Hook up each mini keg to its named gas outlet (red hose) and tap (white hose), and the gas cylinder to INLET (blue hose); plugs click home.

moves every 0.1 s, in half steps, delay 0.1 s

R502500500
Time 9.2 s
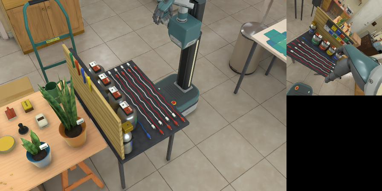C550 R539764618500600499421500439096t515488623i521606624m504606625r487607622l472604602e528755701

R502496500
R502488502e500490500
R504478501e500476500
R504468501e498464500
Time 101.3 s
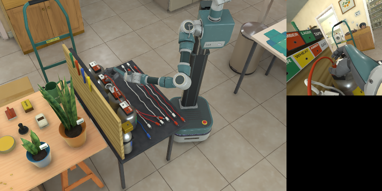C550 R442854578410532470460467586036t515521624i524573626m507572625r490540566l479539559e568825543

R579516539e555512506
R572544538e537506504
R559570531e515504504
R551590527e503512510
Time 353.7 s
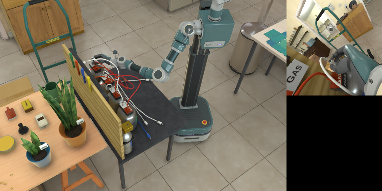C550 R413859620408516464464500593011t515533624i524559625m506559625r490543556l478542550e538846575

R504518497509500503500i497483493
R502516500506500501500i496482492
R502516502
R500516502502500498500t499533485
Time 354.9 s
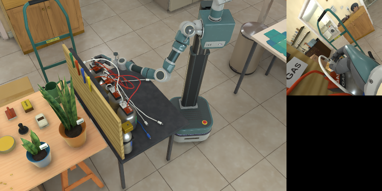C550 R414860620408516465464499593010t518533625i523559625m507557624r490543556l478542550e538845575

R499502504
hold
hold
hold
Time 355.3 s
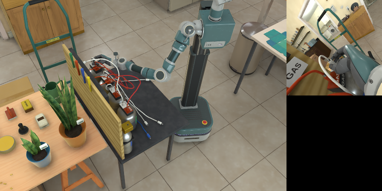C550 R414860620408516464464499593010t518533625i523559625m507557624r490543556l478542550e538845575

hold
hold
hold
hold
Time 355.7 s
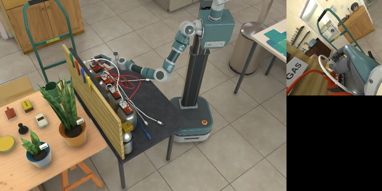C550 R414860620408516464464499593010t518532625i523559625m507557624r490543556l478542550e538845574

hold
hold
hold
R500504502t500519494i499492497m499493497
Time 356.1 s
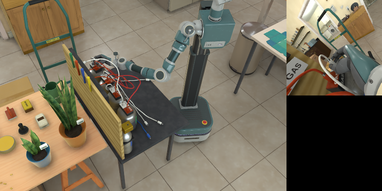C550 R414860620408516464464499593010t519532625i523559625m507557624r490543556l478542550e538845574

R502504502t499500500i500499500m500500501
R502502502t500499500i500501500m500501500
R500498502502500500500t500500499i500502500m500502500
R498488502512502498500t500502499i500504500m500504500
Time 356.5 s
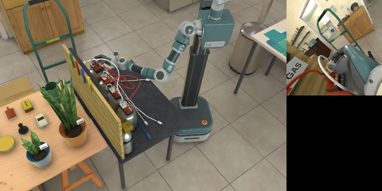C550 R414860620408517464464499593015t518527626i523558625m507556624r490543556l478542550e538845574

R499478504526502498500t500506499i500504500m500504500
R501468504532504497500t499507498i500504500m500506500r500498503l500499503
R503466504534504497500t498510498m500505501r500498508
R503466504534504497500t497513497r500499505l501498506
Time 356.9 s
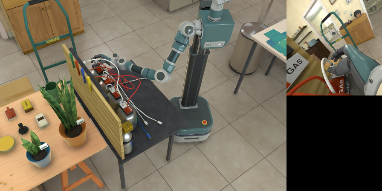C550 R414857618408525469465484592028t518520625i523564625m507563624r490541557l478541552e539845572

R503470504532502497500t497513498r500500502l500499503
R503476506520502499500t497513498r500500502
R503490506r500500503l500500502
R503494508502500502500t498509498
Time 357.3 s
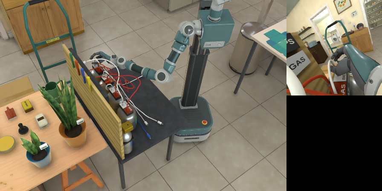C550 R414853618408532476466468588021t515528624i523565625m507565625r490541562l478540556e540845572

Rr500500502
Rr500500502l501500502
hold
R505494507t500502499i501498500m500497500l501499501
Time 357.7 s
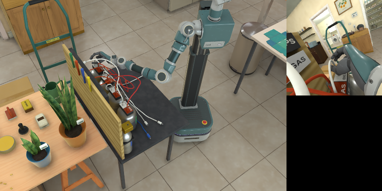C550 R414853618408532476465467588020t514530624i523565625m507565625r490541565l479540559e540845573

R517494507t500499500i501496500m500495500r500499500
R529494508i500495500
R525496506t500499500i500495500m500495500
R509496507i500495500m500495500
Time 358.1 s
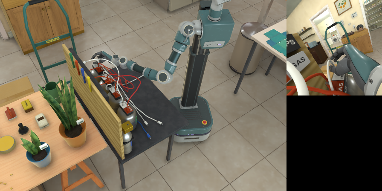C550 R417853618408532476466467588018t516526624i524559625m507559625r490540566l479539559e543846571

Ri500495500m500495500
R501500504i500495500m500495500
R503502504t499502500i500495500m500495500
R500502502i500494500m500495500
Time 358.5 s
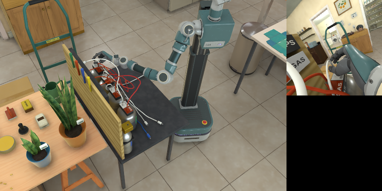C550 R417853619408532476466467588013t517525625i524553626m507553625r490540566l479539559e543846572

R496502503i500494499m500495500
R492504503t498504499i499497499m500499499
R492504503t499511498i499498499m499498498
R494502503t500519495i498495497m499495496r500500497l500501498
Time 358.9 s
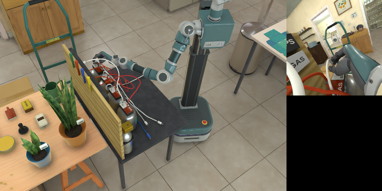C550 R416854619408532476466467588006t517527624i523548625m506549624r490540566l479539559e542846573

R498500502t501526492i497491496m499491495l500500497
R501498506t500525491i497491496m499491495r500500497l501500497
Rm499493497r500500497l501501498
Rt500521492i498491496m498493497r500500497l501501498
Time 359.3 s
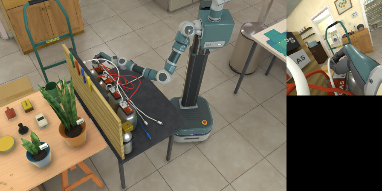C550 R415855618408532476465467588000t517536623i522546624m505544622r490540562l479539556e542846573

Rm500493496r500500497l500500498
Rm500493496r500500497l500500498
R505496507500500500500t501522492i495491496m498492496l500500498
Rr500501498l500501498
